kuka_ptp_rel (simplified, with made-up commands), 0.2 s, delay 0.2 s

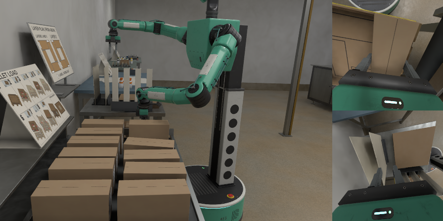R joints 120 70 -120 80 100 -90 -71, 583 -594 1160, 1 1 -100, -98 21 -1, 33. L joints 39 28 -72 94 46 -84 49, 498 103 759, 0 0 -100, 21 98 0, 86. Torso joints 736. Base. Camera 853 1556 1267, -31 -92 -26, -95 31 4

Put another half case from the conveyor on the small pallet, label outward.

R: PTP_REL {A1 -0.05, A2 0.03, A3 0.00, A4 -0.02, A5 -0.02, A6 0.05, A7 -0.05}
L: PTP_REL {A1 0.36, A2 0.20, A3 0.30, A4 0.79, A5 0.38, A6 -0.80, A7 0.20}
L: GRIP(99.4)
